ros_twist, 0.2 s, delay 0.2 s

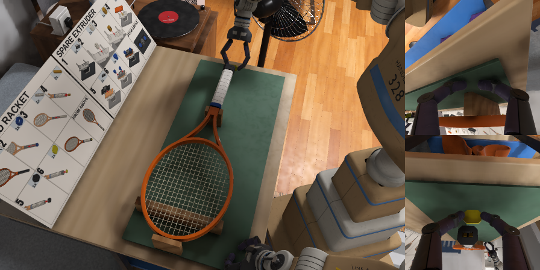R 348 -548 48, 28 50 -82, -87 49 0, 29, tips 0 -23 146, 0 23 146. L 538 129 9, 29 -50 -82, 87 50 0, 18, tips 0 17 130, 0 -17 131. Base. Camera 696 386 975, -14 -56 -82, -97 23 0

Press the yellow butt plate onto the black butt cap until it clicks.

right_twist: {linear: {x: 0.000, y: 0.000, z: 0.000}, angular: {x: 0.00, y: 0.00, z: 0.00}}
right_gripper: {position: 0.014}
right_thumb: {thumb_x: 0.000, thumb_y: 0.000, thumb_z: 0.000}
right_index: {index_x: 0.000, index_y: 0.000, index_z: 0.000}
left_twist: {linear: {x: 0.000, y: 0.000, z: 0.000}, angular: {x: 0.00, y: 0.00, z: 0.00}}
left_gripper: {position: 0.018}
left_thumb: {thumb_x: 0.000, thumb_y: 0.000, thumb_z: 0.000}
left_index: {index_x: 0.000, index_y: 0.000, index_z: 0.000}
cmd_vel: {linear: {x: 0.000, y: 0.000}, angular: {z: 0.00}}
